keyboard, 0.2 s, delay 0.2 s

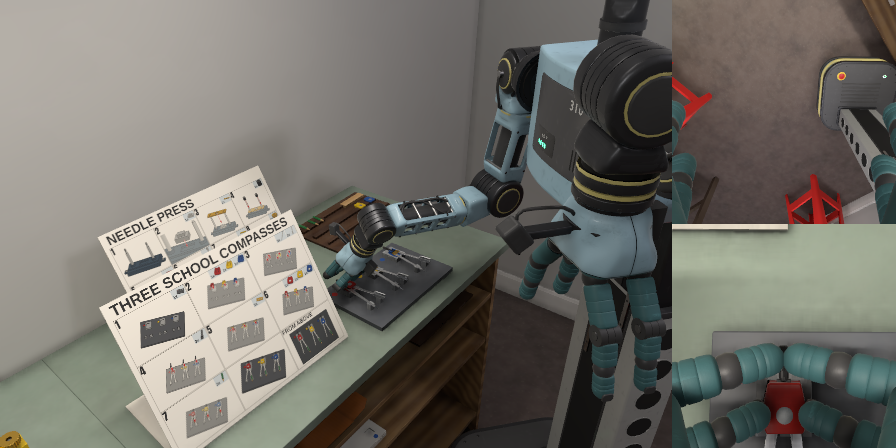R -24 776 1061, -37 87 33, 65 0 76, 0, tips 19 -7 108, 19 8 108, -19 16 109, -19 -16 109. L 208 347 386, 0 100 0, -17 0 99, 112, tips 19 66 131, 19 -66 131, -19 -66 131, -19 66 131. Base. Camera 814, -2 51 86, 100 5 0

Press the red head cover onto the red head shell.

R> z25 middle 0 1 1 ring 0 0 1
